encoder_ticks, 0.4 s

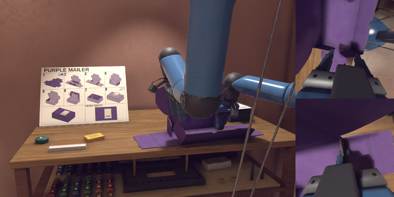R joints -18 0 95 -8 -74 23, 503 -110 26, 38 -2 -92, -7 -100 0, 7. L joints -8 2 111 12 -108 -82, 441 120 113, 4 -20 -98, -100 7 -5, 67. Torso joints 830. Base. Camera -427 531 380, 93 -31 -21, -31 -95 0
1842,2048,3128,1952,1205,2310,7,1955,2072,3305,2184,816,1118,67,830,0,0,2048

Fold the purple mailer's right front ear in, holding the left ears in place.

1843,2049,3112,1952,1216,2307,5,1980,2075,3254,2190,848,1089,80,830,0,0,2048
